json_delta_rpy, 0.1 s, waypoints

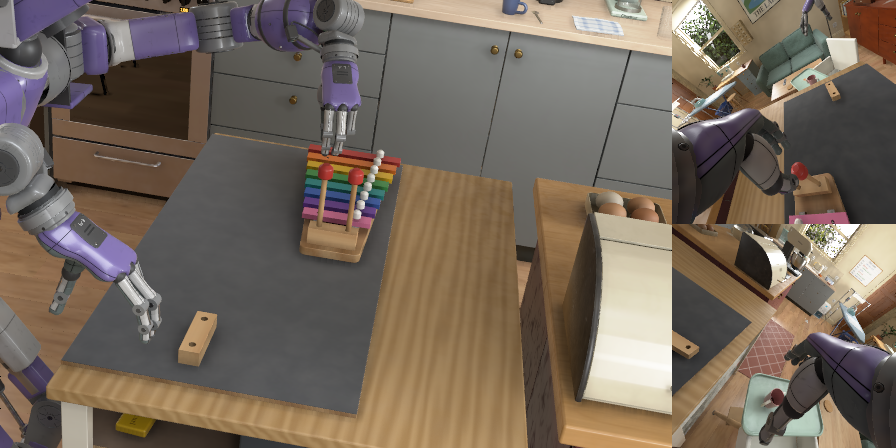R 388 -434 1097, 0 0 -100, 100 0 0, 96, tips 15 -12 123, 21 106 124, 4 106 125, -13 107 122. L 571 167 1105, 0 0 -100, -31 95 0, 40, tips 15 -20 124, 24 -74 125, 6 -74 125, -10 -40 66. Base. Camera 723 -1346 1767, -7 88 -48, 98 14 12

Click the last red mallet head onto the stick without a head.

{"right": {"position": {"x": 0.2, "y": 0.2, "z": -0.3}}, "left": {"position": {"x": -6.6, "y": 4.8, "z": 16.2}, "rotation": {"roll": 0.3, "pitch": 0.2, "yaw": -0.5}, "grip": 0.55, "thumb": {"thumb_x": 0.0, "thumb_y": 8.5, "thumb_z": 0.0}, "index": {"index_x": 0.0, "index_y": -8.2, "index_z": 0.0}, "middle": {"middle_x": 0.0, "middle_y": -8.2, "middle_z": 0.0}, "ring": {"ring_x": 0.0, "ring_y": 0.0, "ring_z": 0.1}}, "base": {"forward": 0.1, "left": -0.3, "turn_left": 0.0}}
